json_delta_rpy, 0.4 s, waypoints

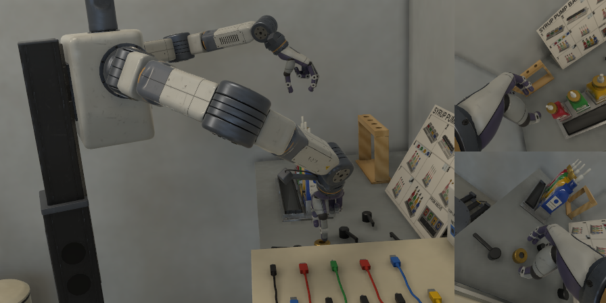R 456 -330 56, 0 0 -100, 39 92 0, 63, tips 15 8 124, 24 86 125, 6 86 125, -10 40 66, -21 39 59. L 667 134 323, 0 0 -100, -92 39 0, 49, tips 16 -15 124, 24 -79 125, 6 -79 126, -10 -41 66, -22 -39 60. Base. Camera -142 -1372 587, 32 91 -26, 93 -36 -9

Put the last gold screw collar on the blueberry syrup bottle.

{"right": {"position": {"x": 0.0, "y": 1.1, "z": -10.9}, "rotation": {"roll": -0.1, "pitch": 0.0, "yaw": 0.0}, "grip": 0.52, "thumb": {"thumb_x": 0.0, "thumb_y": 12.0, "thumb_z": 0.0}, "index": {"index_x": 0.0, "index_y": -12.0, "index_z": 0.0}, "middle": {"middle_x": 0.0, "middle_y": -12.0, "middle_z": 0.0}, "ring": {"ring_x": 0.0, "ring_y": 0.1, "ring_z": -0.1}, "little": {"little_x": 0.5, "little_y": 0.0, "little_z": -0.8}}, "left": {"position": {"x": 0.2, "y": 0.3, "z": -0.6}, "rotation": {"roll": 0.5, "pitch": -0.4, "yaw": 0.0}, "thumb": {"thumb_x": -0.1, "thumb_y": -0.1, "thumb_z": 0.0}, "index": {"index_x": 0.0, "index_y": 0.2, "index_z": 0.0}, "middle": {"middle_x": -1.0, "middle_y": -0.3, "middle_z": -0.1}, "ring": {"ring_x": 0.0, "ring_y": -0.1, "ring_z": -0.5}, "little": {"little_x": 0.1, "little_y": 0.1, "little_z": 0.0}}, "base": {"forward": 0.1, "left": 0.1, "turn_left": 0.0}}
